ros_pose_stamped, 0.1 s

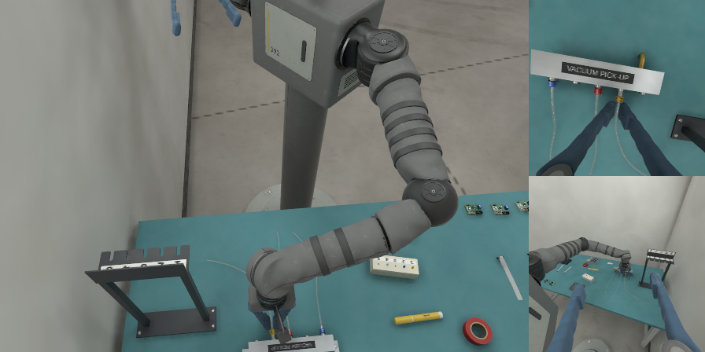R 326 -40 530, 31 86 -40, 95 -28 13, 124. L 571 415 38, 7 9 -99, 78 -63 0, 7. Camera 747 589 977, -40 -44 -81, -72 69 -1
right_pose: {position: {x: 0.3260, y: -0.0401, z: 0.5304}, orientation: {x: -0.648, y: -0.528, z: -0.471, w: 0.281}}
right_gripper: {position: 0.1240}
left_pose: {position: {x: 0.5710, y: 0.4152, z: 0.0380}, orientation: {x: -0.900, y: -0.432, z: -0.050, w: 0.023}}
left_gripper: {position: 0.0070}

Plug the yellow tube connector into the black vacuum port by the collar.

left_pose: {position: {x: 0.5763, y: 0.4207, z: 0.0385}, orientation: {x: -0.900, y: -0.432, z: -0.050, w: 0.023}}
left_gripper: {position: 0.0085}
